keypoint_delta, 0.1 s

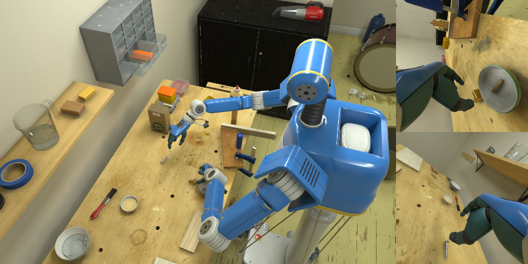R -145 1260 1037, -24 95 -19, -76 -31 -58, 32, tips 15 14 124, 15 79 125, 6 44 74. L -29 1374 921, -59 80 12, -20 0 -98, 29, tips 15 -17 124, 15 -77 126, 6 -44 75. Base. Camera 1436, -2 75 67, 100 2 0

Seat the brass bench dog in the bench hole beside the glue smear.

R500500500t500500500i500500500m500500500 L489516501506503500506503500t500500500i500500500m500500500 B500500500
